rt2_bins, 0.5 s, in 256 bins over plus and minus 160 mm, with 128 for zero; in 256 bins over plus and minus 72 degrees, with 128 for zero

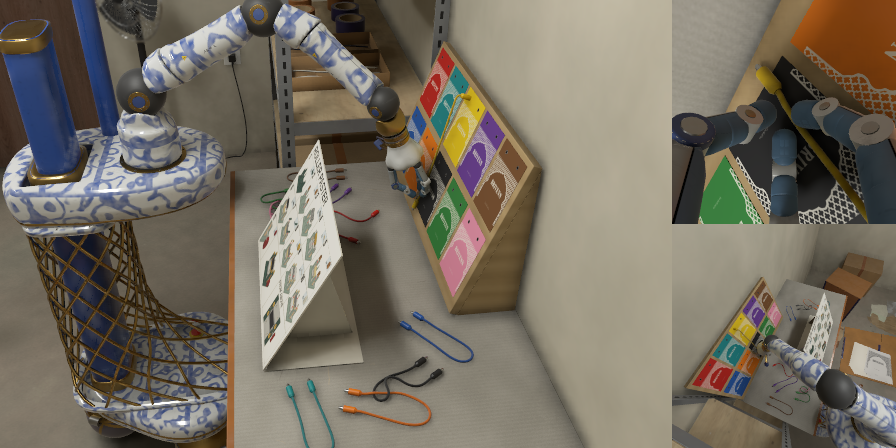R 694 -137 91, 38 0 -93, 93 0 38, 13, tips 0 -15 147, 12 7 147, -12 7 147. Base. Camera 328 -1496 963, 10 81 -57, 99 -12 -1

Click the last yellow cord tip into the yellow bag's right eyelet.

0 121 128 106 128 128 128 232 128 128 128 128 128 128 128 128 128 128 128 128
